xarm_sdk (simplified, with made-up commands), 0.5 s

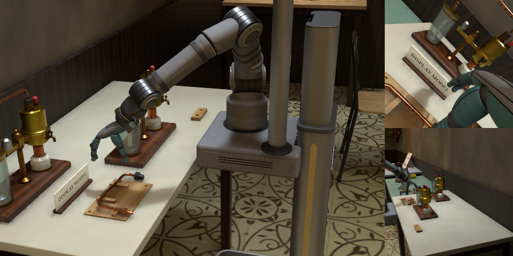R 362 375 106, 0 4 -100, 100 1 0, 81, tips 13 -8 104, 20 86 105, 6 86 106. Base. Camera -230 1491 733, 28 -87 -40, -96 -29 -3
arm.set_servo_cartesian([362.3, 375.1, 105.8, -179.9, -2.4, 90.3])
arm.set_gripper_position(850)
arm.move_thumb(12.7, -7.5, 104.1)
arm.move_index(20.0, 85.9, 105.0)
arm.move_middle(5.6, 85.8, 105.6)
base.move(0.0, 0.0, 0.0)

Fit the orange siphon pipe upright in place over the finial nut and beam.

arm.set_servo_cartesian([361.5, 379.5, 61.5, -180.0, -2.5, 90.0])
arm.move_thumb(13.5, -8.2, 104.6)
arm.move_index(20.1, 86.0, 105.0)
arm.move_middle(5.5, 86.0, 105.6)
base.move(-0.1, -0.1, 0.0)
